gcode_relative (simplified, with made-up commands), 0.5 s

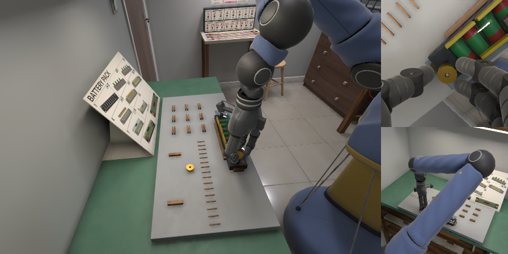R 617 -332 909, 0 -1 -100, -97 -25 0, 26, tips 0 -25 177, 15 23 178, -15 24 178. Base. Camera 930 -92 1332, -40 -66 -64, -83 55 -5

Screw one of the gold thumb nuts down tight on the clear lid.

G91 G1 X-3.1 Y2.2 Z0.6 A0.1 B0.3 C51.9 S25.4
